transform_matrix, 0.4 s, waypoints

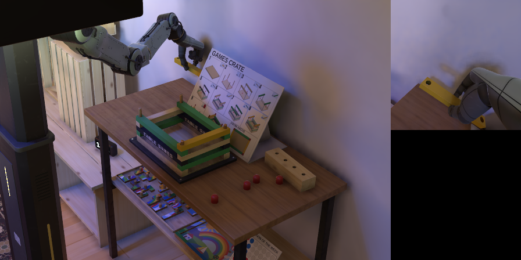R 792 342 124, 0 0 -100, 100 -3 0, 8, tips 20 38 148, 21 77 150, 8 54 76, -13 52 68. Base. Camera -665 -1613 1289, 52 68 -52, 80 -60 0
matrix: 0.029 1.000 -0.001 0.792 1.000 -0.029 -0.003 0.342 -0.003 -0.001 -1.000 0.124; gripper: 0.008; thumb: 0.020 0.038 0.148; index: 0.021 0.077 0.150; middle: 0.008 0.054 0.076; ring: -0.013 0.052 0.068
base: 0.000 0.000 0.000

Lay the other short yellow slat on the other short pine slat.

matrix: 0.029 1.000 -0.002 0.792 1.000 -0.029 -0.004 0.342 -0.004 -0.002 -1.000 0.219; gripper: 0.000; thumb: 0.022 0.060 0.141; index: 0.024 0.055 0.142
